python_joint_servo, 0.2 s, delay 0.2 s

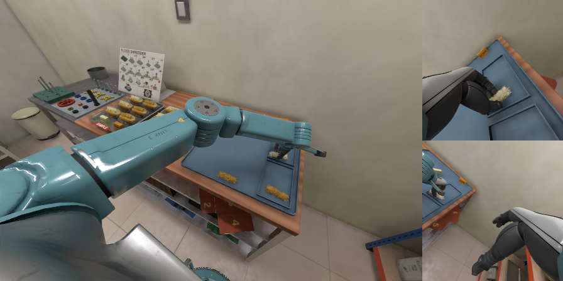R joints 77 57 -31 122 67 -107 45, 482 -299 272, 0 0 -100, 100 0 0, 96, tips 15 -12 123, 21 106 124, 4 106 125. L joints 94 -2 -104 55 54 -68 86, 653 1 24, 0 0 -100, -97 -26 0, 17, tips 15 -32 125, 21 -63 126, 5 -64 125. Torso joints 252. Base. Head 32 44. Camera 160 43 490, 61 38 -69, 52 -85 0
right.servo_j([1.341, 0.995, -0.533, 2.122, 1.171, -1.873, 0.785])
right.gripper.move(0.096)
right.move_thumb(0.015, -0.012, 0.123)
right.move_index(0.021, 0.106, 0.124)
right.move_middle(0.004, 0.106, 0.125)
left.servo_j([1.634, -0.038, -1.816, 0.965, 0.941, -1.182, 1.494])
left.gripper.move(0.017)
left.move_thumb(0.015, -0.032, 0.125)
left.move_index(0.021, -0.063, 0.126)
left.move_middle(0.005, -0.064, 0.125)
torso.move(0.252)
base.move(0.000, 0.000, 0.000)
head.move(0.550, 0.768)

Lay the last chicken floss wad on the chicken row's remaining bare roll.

right.servo_j([1.342, 0.994, -0.534, 2.123, 1.170, -1.874, 0.786])
left.servo_j([1.721, 0.043, -1.760, 1.103, 0.976, -1.273, 1.478])
left.gripper.move(0.002)
left.move_thumb(0.016, -0.037, 0.124)
left.move_index(0.021, -0.061, 0.125)
head.move(0.547, 0.769)
